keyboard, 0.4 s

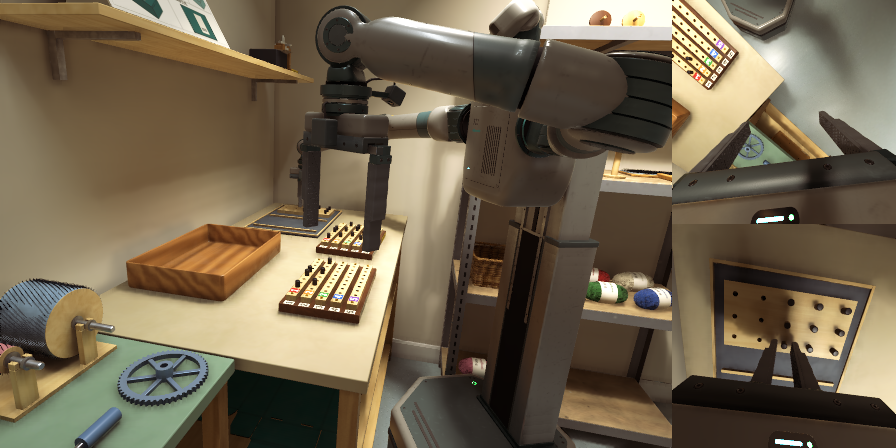R -124 396 1778, 0 100 0, 98 0 -22, 25. L 12 163 574, 0 100 0, 64 0 -77, 128. Base. Camera 1229, 1 26 97, 100 -5 0

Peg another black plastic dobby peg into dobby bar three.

R> f8 w1
